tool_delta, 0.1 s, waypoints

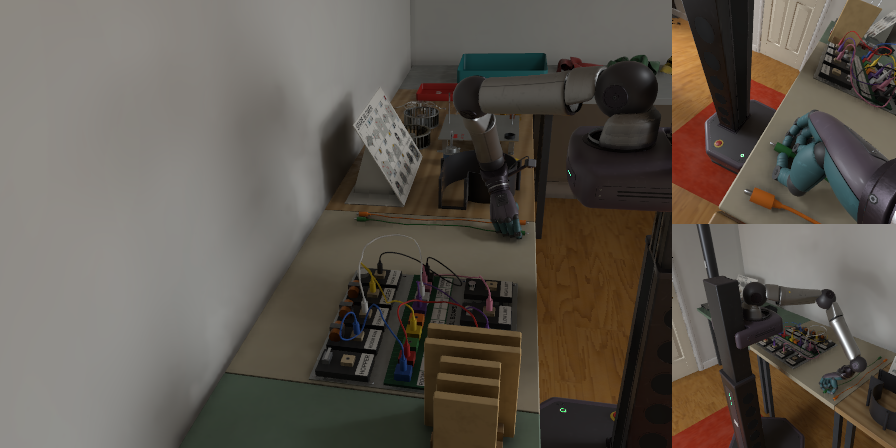R 460 889 1588, 34 94 -7, -20 0 -98, 3, tips 18 33 105, 19 57 107, 6 44 72, -10 40 64, -21 39 58. Base. Camera 885, -3 46 89, 100 6 0

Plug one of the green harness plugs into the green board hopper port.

R500499500500500500497t500501499i500498499m500500497r500500497l501501497 B500500500
